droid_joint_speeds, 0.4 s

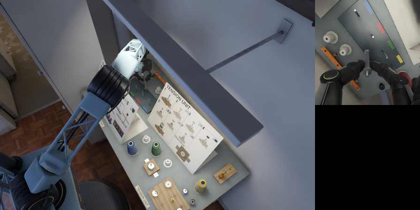R joints -12 53 40 76 -35 64 -95, 715 464 957, 0 0 -100, -89 46 0, 6, tips 0 -17 175, 30 118 163, 0 13 177, -30 118 163. Torso joints 491. Base. Camera 419 -375 1982, 23 51 -83, 90 -44 -2

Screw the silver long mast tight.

[-0.20, -0.11, -0.37, 0.00, 0.33, -0.10, 1.52, 1.00, 0.000, -0.006, 0.002, 0.000, -0.024, 0.016, 0.000, 0.014, 0.007, 0.000, -0.025, 0.015, 0.000, 0.000, 0.000, 0.000]
